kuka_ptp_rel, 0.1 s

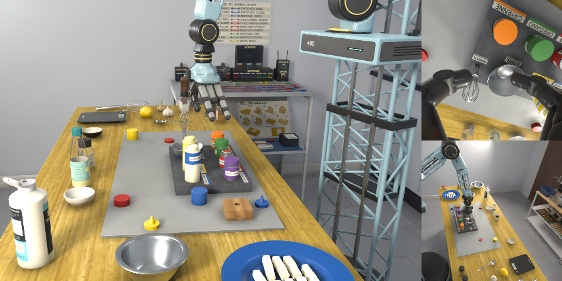R joints 28 43 7 125 -21 12 -93, 531 -189 1078, 0 1 -100, -1 100 1, 53, tips 0 -39 162, 30 120 161, 0 37 165, -30 122 159. Torso joints 823. Base. Camera 1219 1116 1455, -46 -83 -31, -88 48 2

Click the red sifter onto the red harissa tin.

PTP_REL {A1 2.29, A2 -0.38, A3 0.10, A4 -1.88, A5 2.72, A6 1.89, A7 0.58}
SET_thumb({thumb_x 0.0, thumb_y -0.1, thumb_z 1.7})
SET_index({index_x 0.0, index_y 1.1, index_z -1.7})
SET_torso({t1 -1.0})
